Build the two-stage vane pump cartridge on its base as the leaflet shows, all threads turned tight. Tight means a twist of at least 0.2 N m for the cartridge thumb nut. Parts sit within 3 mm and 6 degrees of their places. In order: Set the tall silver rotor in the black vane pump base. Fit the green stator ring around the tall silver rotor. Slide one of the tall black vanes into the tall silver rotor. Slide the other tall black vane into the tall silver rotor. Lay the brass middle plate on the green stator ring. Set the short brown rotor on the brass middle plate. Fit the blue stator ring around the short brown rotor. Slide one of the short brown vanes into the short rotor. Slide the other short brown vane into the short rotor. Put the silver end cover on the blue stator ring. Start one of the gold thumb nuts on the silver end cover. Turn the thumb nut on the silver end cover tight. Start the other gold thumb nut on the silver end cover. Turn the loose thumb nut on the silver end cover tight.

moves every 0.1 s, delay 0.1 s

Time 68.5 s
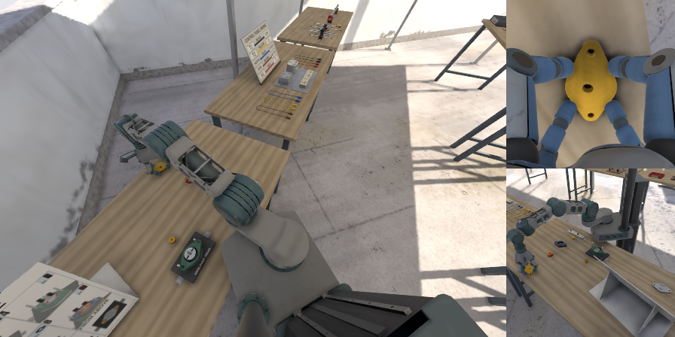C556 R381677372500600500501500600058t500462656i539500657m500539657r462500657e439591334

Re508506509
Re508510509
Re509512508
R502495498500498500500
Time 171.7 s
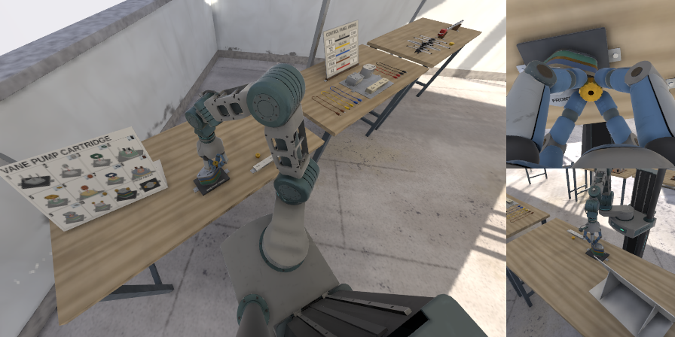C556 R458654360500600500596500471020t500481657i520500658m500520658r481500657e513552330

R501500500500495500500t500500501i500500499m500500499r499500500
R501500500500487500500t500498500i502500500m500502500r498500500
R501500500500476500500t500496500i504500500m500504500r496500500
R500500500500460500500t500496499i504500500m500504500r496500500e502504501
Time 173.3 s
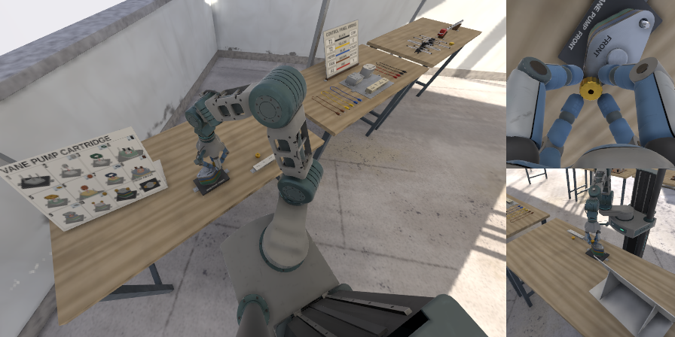C556 R458654360500600500432500573031t500475657i525500658m500526658r474500657e514554330

R501499500500441500500
R500500500500441500500
R500500500500441500500
R500500501500440500500
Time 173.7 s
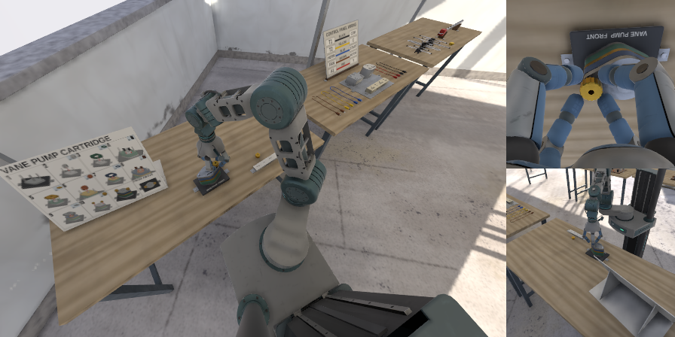C556 R459654360500600500400500507031t500475657i525500658m500526658r474500657e514554330

R500499501500440500500
R499500500500441500500
R500500499501441500500
R500500499501441500500
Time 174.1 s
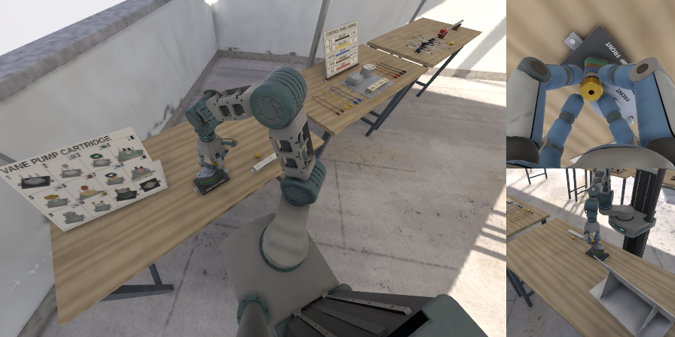C556 R459654360500600499439499421031t500475657i525500658m500526658r474500657e514554330

R500499500500441500500e502503500
R500499501500441500500
R501500500500441500500
R500500499500440500500
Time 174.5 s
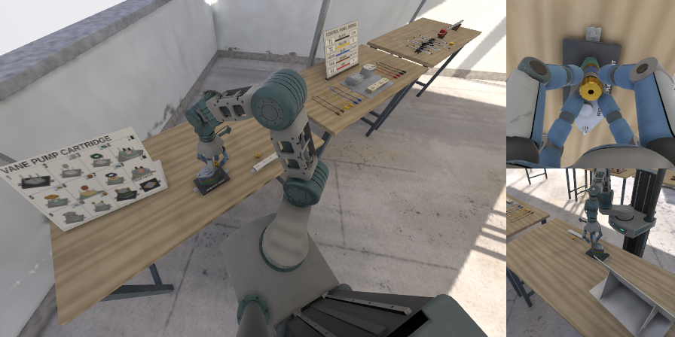C556 R458654361500600500520500402031t500475657i525500658m500526658r474500657e514555330

R500500500500444500500
R500500500500465500500
R500500500500487500500
hold
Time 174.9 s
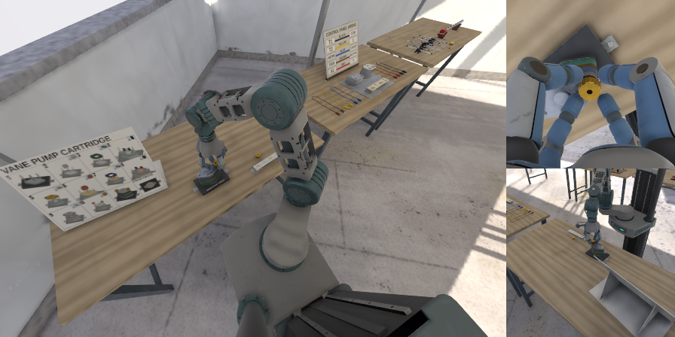C556 R458654360500600499575499434031t500475657i525500658m500526658r474500657e514555330

hold
R500499500500502500500t500505500i494500499m500494499r505500500
R500500500500503500500
R500500500500504500500i494500500m500494500
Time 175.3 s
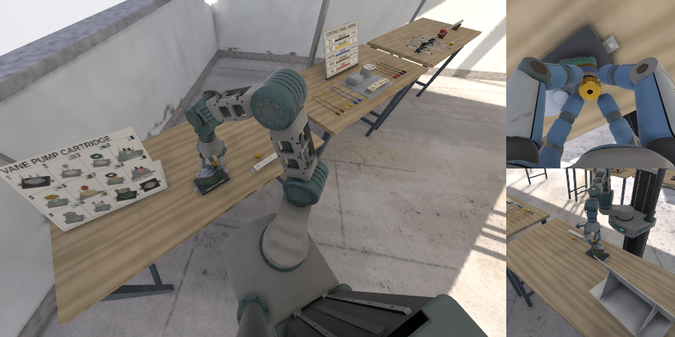C556 R459654360500600499574499433030t500476657i525500658m500525658r475500657e514555330

R501500500500507500500t500501500i495500500m500495500r505500500
R500500500500512500500t500503498i496500498m500496498r504500498
R500500500500520500500t500508496i489500494m500489494r512500494
R500500500500534500500t500514493i481500489m500482489r519500489
